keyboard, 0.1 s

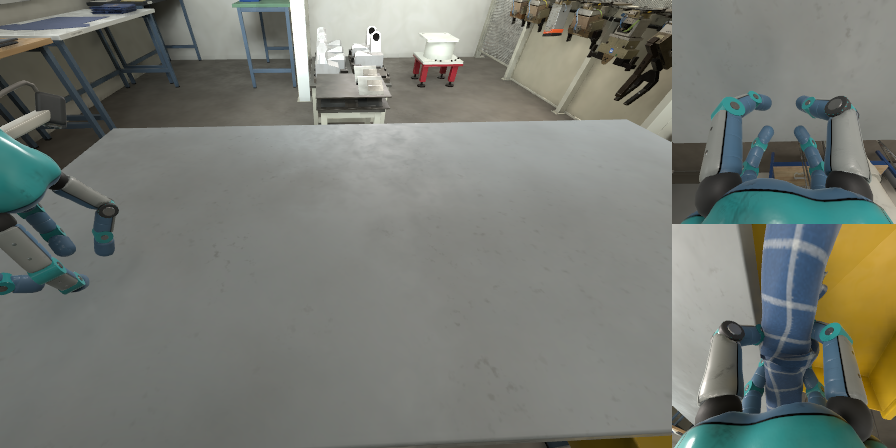R 491 250 -13, 1 96 28, -70 21 -69, 21, tips 0 -21 120, 20 0 120, 0 14 117, -9 0 116. L -251 198 148, 0 100 -1, 70 1 71, 40, tips 0 27 123, 27 0 123, 0 -27 123, -26 0 123. Base. Head 6 45. Camera 1167, 0 71 71, 100 0 0

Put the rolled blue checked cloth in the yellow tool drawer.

R> f6 s7 i1 x15 middle 0 0 -1
